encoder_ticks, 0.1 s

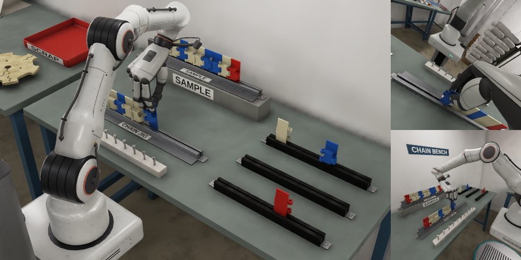R joints -19 40 71 -39 137 147, 528 192 125, -7 -1 -100, -100 0 7, 0, tips 21 55 176, 33 75 178, 9 75 177, -14 61 79, -31 59 72. Torso joints 516. Base. Camera -471 -874 1097, 60 53 -60, 65 -76 -2
1829,2504,2861,1599,3609,3721,0,21,55,176,33,75,178,9,75,177,-14,61,79,-31,59,72,516,0,0,2048

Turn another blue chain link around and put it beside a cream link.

1829,2506,2865,1609,3596,3731,0,20,64,173,33,71,176,8,70,174,-14,61,79,-30,59,72,516,0,0,2048
